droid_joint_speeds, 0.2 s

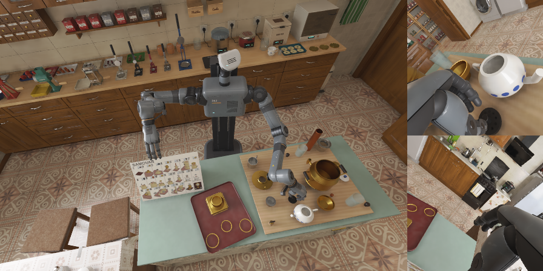R joints -4 90 36 123 89 -74 24, 503 -369 427, 18 3 -98, 97 18 18, 96, tips 17 -13 122, 29 106 123, 6 107 125, -18 107 121. L joints 32 35 -23 78 6 -97 89, 639 404 71, 0 0 -100, -30 -95 0, 23, tips 17 -27 124, 25 -66 125, 6 -66 124, -13 -41 67. Torso joints 608. Base. Camera 1032 -49 1238, -60 -8 -80, -3 100 -8

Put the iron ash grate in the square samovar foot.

[0.00, -0.01, 0.01, 0.01, 0.00, -0.01, 0.00, 0.00, 0.000, 0.000, 0.000, 0.000, 0.000, 0.000, 0.000, 0.000, 0.000, 0.000, 0.000, 0.000, -0.05, -0.09, -0.07, -0.22, -0.06, 0.23, 0.09, 0.76, 0.000, 0.000, 0.000, 0.000, 0.000, 0.000, 0.000, 0.000, 0.000, 0.000, 0.000, 0.000, 0.000, 0.000, 0.000, 0.00]
